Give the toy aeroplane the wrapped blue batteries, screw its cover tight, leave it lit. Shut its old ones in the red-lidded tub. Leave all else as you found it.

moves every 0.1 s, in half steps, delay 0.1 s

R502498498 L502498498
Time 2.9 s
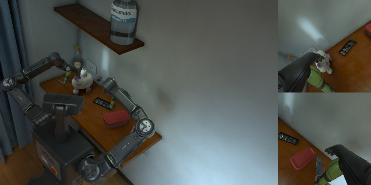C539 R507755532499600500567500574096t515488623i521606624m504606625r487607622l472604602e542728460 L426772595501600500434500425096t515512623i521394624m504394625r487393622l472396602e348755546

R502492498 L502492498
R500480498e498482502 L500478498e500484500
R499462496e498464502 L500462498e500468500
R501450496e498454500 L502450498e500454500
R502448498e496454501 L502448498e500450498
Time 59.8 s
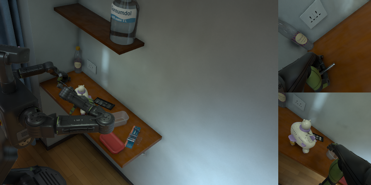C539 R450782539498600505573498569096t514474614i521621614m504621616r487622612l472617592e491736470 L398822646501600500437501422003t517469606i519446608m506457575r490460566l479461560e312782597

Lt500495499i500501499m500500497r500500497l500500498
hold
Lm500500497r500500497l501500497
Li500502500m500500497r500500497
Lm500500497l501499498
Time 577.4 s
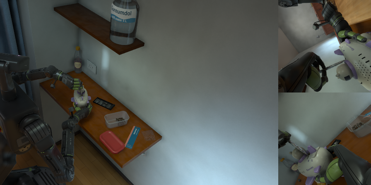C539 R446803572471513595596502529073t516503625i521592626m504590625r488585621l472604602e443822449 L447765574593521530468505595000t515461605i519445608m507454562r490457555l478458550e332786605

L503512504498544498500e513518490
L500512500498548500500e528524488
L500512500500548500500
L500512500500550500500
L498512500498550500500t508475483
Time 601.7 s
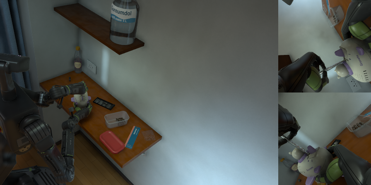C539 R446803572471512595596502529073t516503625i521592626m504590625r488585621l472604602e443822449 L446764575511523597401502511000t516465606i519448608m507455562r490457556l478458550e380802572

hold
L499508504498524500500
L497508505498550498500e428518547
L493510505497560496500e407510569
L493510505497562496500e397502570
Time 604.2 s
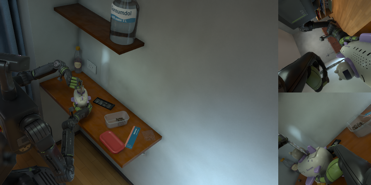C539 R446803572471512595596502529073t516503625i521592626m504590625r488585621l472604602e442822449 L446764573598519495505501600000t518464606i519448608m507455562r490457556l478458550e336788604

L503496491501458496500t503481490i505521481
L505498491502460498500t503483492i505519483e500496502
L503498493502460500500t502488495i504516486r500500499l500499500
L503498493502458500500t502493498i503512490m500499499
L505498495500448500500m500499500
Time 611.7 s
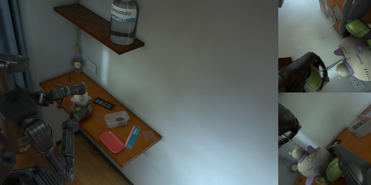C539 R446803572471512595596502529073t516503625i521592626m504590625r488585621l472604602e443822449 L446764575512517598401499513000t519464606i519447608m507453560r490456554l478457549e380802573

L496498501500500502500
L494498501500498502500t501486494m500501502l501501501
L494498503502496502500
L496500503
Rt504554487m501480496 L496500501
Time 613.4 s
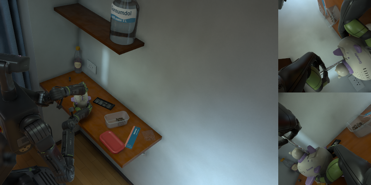C539 R446803572471512595596502529073t516503625i521592626m504590625r488585621l472604602e443822449 L446764575512516598401497513000t518465607i519448608m507455562r490456555l478458550e380802573

hold
L498508502498500500500
L498514502496504499500
L498512502496524499500
L496510503496548499500t502482491i505520481r500501500l500500501
L493510505495558497500t503479489i506522479
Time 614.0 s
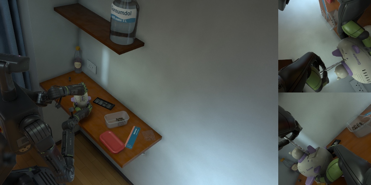C539 R446803572471512595596502529073t516503625i521592626m504590625r488585621l472604602e443822449 L446766575525518595403499525000t517465607i519448608m507455562r490456555l478458550e376804574

L493510505497560496500t505476486i507524476e393502567
L495512505498562498500t505474483i507526472e388486574
L497512505498562500500t506471481i508527469e385472572
L496512503498562500500t506471480i508528467e387456570
L497510505498560500500t507472481
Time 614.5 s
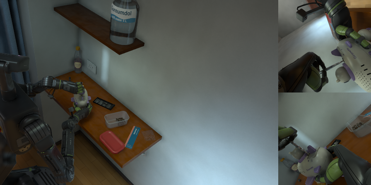C539 R446803572471512595596502529073t516503625i521592626m504590625r488585621l472604602e443822449 L447766574572518567432501573000t515463606i519447608m507455562r490457556l478458551e351803591

L497510505498554500500t507473482
L499510504498546500500e427414555
L499510504498542502500e444410547
L497508509498538502500
L499508508498534500500t508476483e480462515
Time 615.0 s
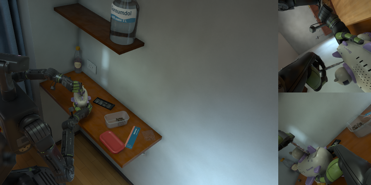C539 R446803572471513595596502529073t516503625i521592626m504590625r488585621l472604602e443822449 L447767572594518529471501596000t515460605i519445608m507455562r490457556l478458551e330783607

L501510506498532500500e500508498
L499510504500536502500e518536487
L498512502500548502500
L496512503498558500500
L496512503498564500500t508476484i509531468
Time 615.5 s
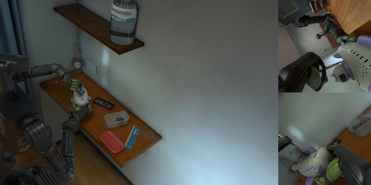C539 R446803572471513595596502529073t516503625i521592626m504590625r488585621l472604602e443822449 L446767573598519494506502600000t515460605i519444607m507455562r490457556l478458551e332783607

L498508502498556498500
L500494500498532500500
L500484498502502500500
L497484492507464493500i509531467
L496492488510434488500t506480488i508529472r500499499l500500499e419510498
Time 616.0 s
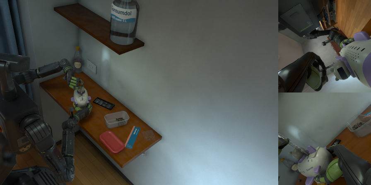C539 R446803572471512595596502529073t516503625i521592626m504590625r488585621l472604602e443822449 L446766573594518470530502595000t516461605i519445607m507455562r490457556l478458551e343785605

L494496489510430488500t506484491i507527476m500499499e423494501
Rt502554487 L499494492507444493500t506483491i507527475e449478508
L501494494504458497500t506479487i508528472l501500500e475476510
L503496491502464498500t505481490i507526476
L503498491500466498500t505484493i506524479e514528488
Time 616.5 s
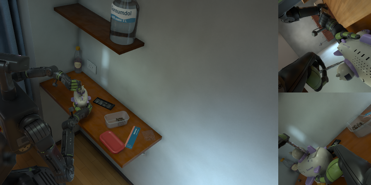C539 R446803572471512595596502528073t516503625i521592626m504590625r488585621l472604602e442822449 L446765572597512521479495598000t516462605i519446607m507454561r490456555l478458550e328782607

L503498493500466500500t504489496i505521483e531554475
L504498497500460500500t504491497i505519484
L506498497502448500500t504487495i505519483m500501501
L508498497502440502500t504485494i505519482
L508496497500434502500t505481490i506521479r500500501e616564424
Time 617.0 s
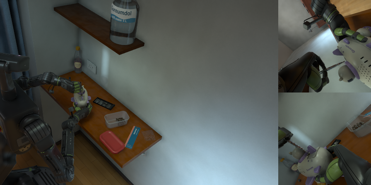C539 R446803572472512595596502528073t516503625i521592626m504590625r488585621l472604602e443822449 L446764572582511557444496582000t517465607i519448608m507455562r490456555l478458550e339795599

L508498501496426503500t505477487i507523476e633540417
L509498505492414503500t505474485i507525473e645512415
L507498503492416503500t506472482i508527469
L502498498496438503500t506471481i508527468
L500502498500462502500i509528467
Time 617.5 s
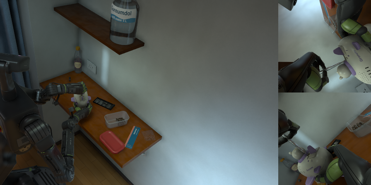C539 R446803572471512595596502528073t516503625i521592626m504590625r488585621l472604602e442822449 L447764575527517595404498528000t517463606i519448608m507455562r490456556l478458550e372803579

L498502500502478502500t506475484i508527471
L498502500502488502500t505479488i507525475m500499499r499500498l500499499
L498500500t505484492i506523479m500499498r499499498
Lt504488495i505520483
Lt504490497i505519485
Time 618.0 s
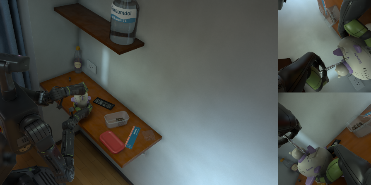C539 R446803572471512595596502528073t516503625i521592626m504590625r488585621l472604602e443822449 L446764575512516598401497513000t517463606i519447607m507454561r489456554l478457549e380802574

Li505518484m500500501r500501500l500501501
L500498500498500498500
L500498502497498494500t503486494m500501502r500501501l501501501
L500500502495498493500
L500502500497500492500
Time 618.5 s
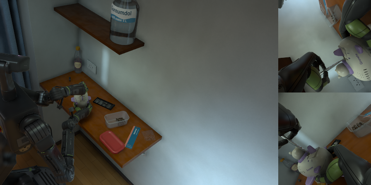C539 R446803572471512595596502528073t516503625i521592626m504590625r488585621l472604602e443822449 L446764575512518598401500512000t519466608i519448607m507455562r490457555l478458550e380802573

L500502500497500494500
hold
hold
L496496501503500504500
L494494499503500510500
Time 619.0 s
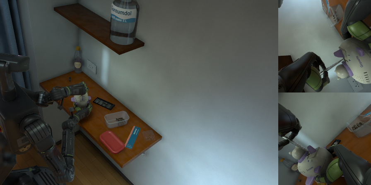C539 R446803572471512595596502528073t516503625i521592626m504590625r488585621l472604602e443822449 L446765576512519597401503512000t519466608i519448607m507455562r490457556l478458550e379803573

L496496499503500510500
hold
L498500500500500502500i504517485
hold
hold
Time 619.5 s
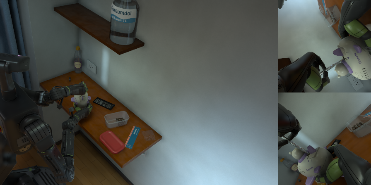C539 R446803572471512595596502528073t516503625i521592626m504590625r488585621l472604602e443822449 L446765575511518598401497512000t519466608i519448607m507455562r490457556l478458550e380802573

L498508502498500500500
L498516502496502501500
L498512502
Lt503482490i505519482
L498510502t504478487i506522479
